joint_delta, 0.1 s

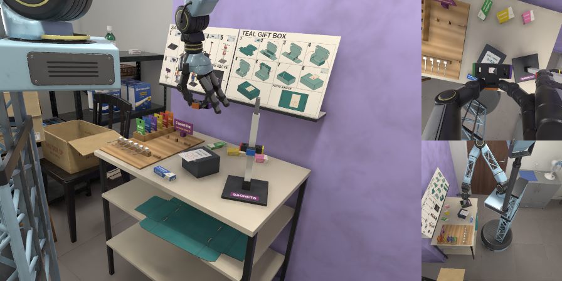R joints 22 51 59 138 86 -40 -19, 472 231 302, 15 10 -98, 64 -77 2, 23, tips 0 -25 175, 30 103 174, 0 22 177, -30 98 175. Torso joints 730. Base. Camera 112 -694 552, 39 84 -37, 92 -39 7

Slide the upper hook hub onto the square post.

R589458538499591521340485t500521491i500506496m500468485r500500500 B500500500
